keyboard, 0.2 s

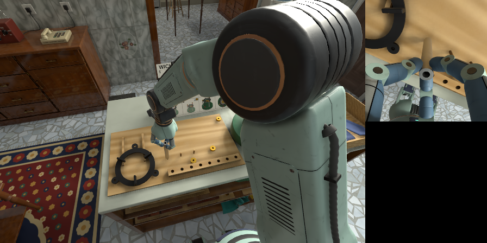R -71 573 361, -5 100 1, 98 5 20, 11, tips 0 -13 146, 12 6 146, -12 7 146. Base. Head -12 50. Camera 1534, 0 77 64, 100 0 0

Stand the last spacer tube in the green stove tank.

> d5 r31 w3 x11
